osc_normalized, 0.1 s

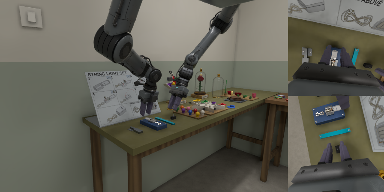R 347 -154 70, 1 49 -87, 100 -4 -1, 26. L 402 -4 58, 26 0 -97, 1 -100 0, 32. Base. Camera -300 580 321, 76 -62 -19, -63 -77 0

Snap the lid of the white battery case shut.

[-0.003, -0.004, -0.013, 0.004, -0.008, 0.016, 0.44, 0.000, 0.000, 0.000, 0.000, 0.000, 0.000, 0.33, 0.000, 0.000, 0.000]
